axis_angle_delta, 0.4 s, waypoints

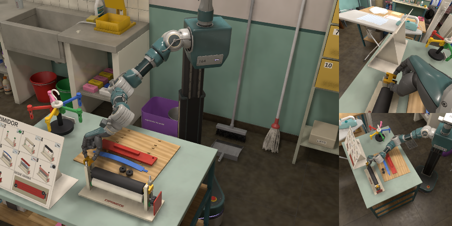R 500 -611 173, 36 -27 -89, -63 -78 -2, 13, tips 14 28 124, 15 66 125, 7 45 62, -10 43 56, -22 42 51. Base. Camera 1717 -585 1171, -81 20 -55, 23 97 2

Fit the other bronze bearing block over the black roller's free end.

position: -0.1 0.0 -2.1; gripper: 0.0; thumb: 0.1 1.2 -0.3; index: 0.2 -1.2 -0.3; middle: 0.0 0.0 0.0; ring: 0.0 0.0 0.0; little: 0.0 0.0 0.0
base: 0.0 0.0 0.0
